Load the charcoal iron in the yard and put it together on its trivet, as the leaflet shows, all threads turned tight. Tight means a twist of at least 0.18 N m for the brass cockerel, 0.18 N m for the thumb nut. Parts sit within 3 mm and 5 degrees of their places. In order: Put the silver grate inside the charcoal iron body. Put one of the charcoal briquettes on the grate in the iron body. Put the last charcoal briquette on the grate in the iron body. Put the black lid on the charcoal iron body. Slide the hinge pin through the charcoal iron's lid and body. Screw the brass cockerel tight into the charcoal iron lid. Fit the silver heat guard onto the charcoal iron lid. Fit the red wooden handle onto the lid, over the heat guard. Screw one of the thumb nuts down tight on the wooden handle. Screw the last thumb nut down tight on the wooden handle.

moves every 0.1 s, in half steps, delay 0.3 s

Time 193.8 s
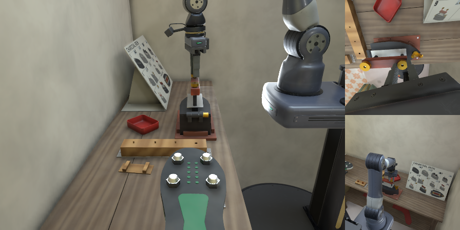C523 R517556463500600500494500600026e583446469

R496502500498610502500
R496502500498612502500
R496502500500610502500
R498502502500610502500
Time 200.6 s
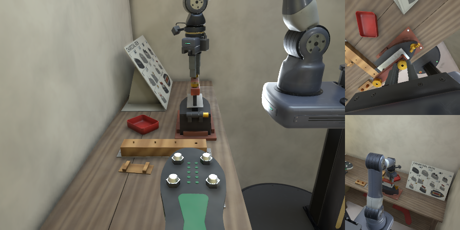C523 R517556463500600500555500584024e583446469

R498502500498612502500
R498502500500612502500
R498502500500610500500
R498502500500612500500
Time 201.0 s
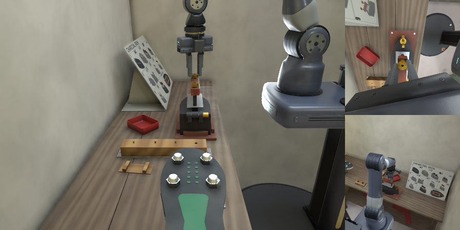C523 R517556463500600500596500526024e583446469

R498502500500610502500
R500502500500612502500
R500502500498604502500
R500502500498564500500
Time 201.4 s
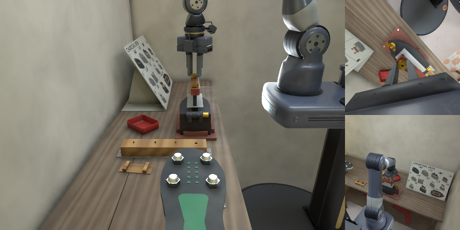C523 R517556463500600500584500445024e583446469

R500502500500522500500
hold
hold
R500502500500454500511
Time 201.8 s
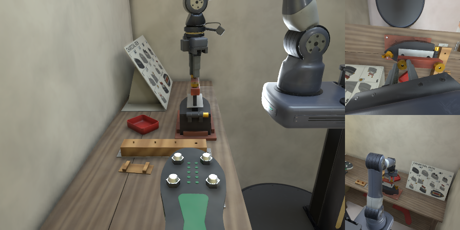C523 R517556463499600499528500404024e583446469

R500502500500408500500
R500502500500392500500
R500502500500388500500
R500502500502388502500
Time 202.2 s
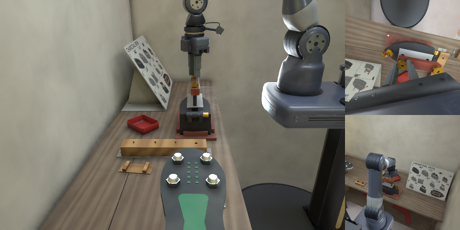C523 R517556463499600499541500409026e583446469

R502502502502388502500
R502502502500388500500
R500502500500388500500
R500502500500388500500
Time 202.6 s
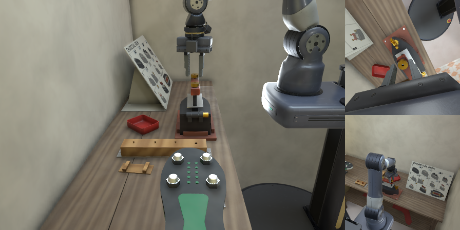C523 R516557463499600500598501479035e583446469

R500500500502390500500
R500500500502390500500
R500502500500388500500
R500502502500390500500
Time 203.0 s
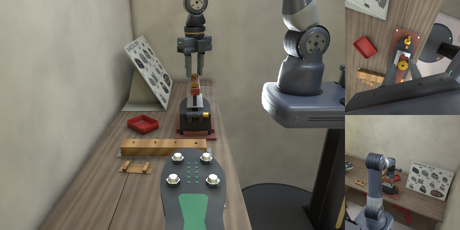C523 R517557463499600499581501559035e583446469

R502502502502388500500
R502502500502390500500
R500502500500388500500
R500502500500390500500
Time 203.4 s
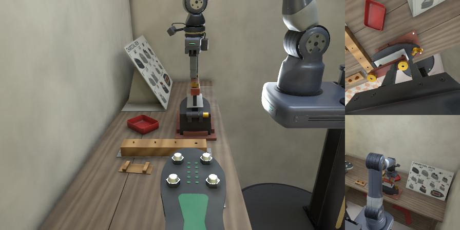C523 R516556463499600499511501599035e583446469

R500502500500388500500
R500502500500390500500
R500502502502388500500
R502502502502390502500
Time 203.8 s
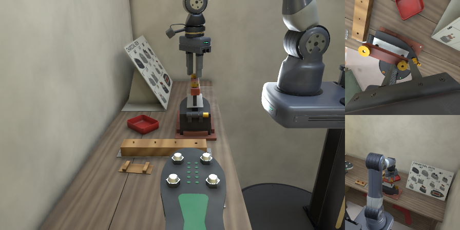C523 R516556463499600499441500581035e583446469

R502502500500388500500
R500502500500390500500
R500502500500388500500
R502502500500388500500
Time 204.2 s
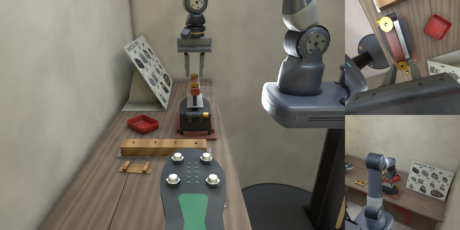C523 R517556463499600500400499501035e583446469

R500502500502390502500
R500502500502390502500
R500502500500394500500
R500502502500436500500
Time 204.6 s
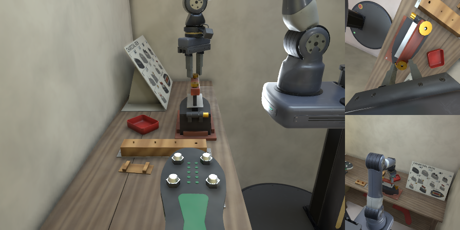C523 R517557463499600499433499426035e583446469

R500502502500478500500
R502500500
hold
R500502500500508500465
